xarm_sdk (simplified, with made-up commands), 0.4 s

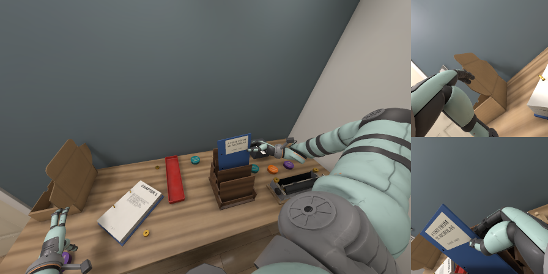R 352 -493 235, 33 94 -9, 92 -34 -21, 0, tips 13 32 104, 19 43 105, 6 43 105. L 502 185 100, 64 -6 -77, -76 7 -64, 81, tips 13 26 95, 18 -104 95, 3 -104 96. Base. Camera 108 -55 645, 62 -49 -61, -59 -81 5
right.set_servo_cartesian([352.3, -493.1, 235.0, -112.8, -76.6, 3.0])
right.set_gripper_position(0)
right.move_thumb(12.7, 32.3, 103.6)
right.move_index(19.0, 42.6, 104.6)
right.move_middle(6.4, 42.7, 104.6)
left.set_servo_cartesian([501.6, 185.0, 100.3, -140.0, 0.1, -95.2])
left.set_gripper_position(850)
left.move_thumb(13.2, 25.5, 94.7)
left.move_index(17.6, -103.9, 94.8)
left.move_middle(3.2, -104.4, 96.0)
base.move(0.0, 0.0, 0.0)

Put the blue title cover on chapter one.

right.set_servo_cartesian([365.7, -498.5, 305.3, -112.7, -76.6, 3.0])
right.move_thumb(14.8, 51.0, 95.4)
right.move_index(17.4, 35.0, 101.3)
right.move_middle(4.4, 33.6, 99.4)
left.set_servo_cartesian([501.4, 185.4, 100.3, -140.0, 0.1, -95.2])
left.move_thumb(13.2, 25.7, 94.6)
left.move_index(17.7, -103.4, 95.4)
left.move_middle(3.2, -104.4, 95.9)
base.move(-0.1, 0.1, 0.0)
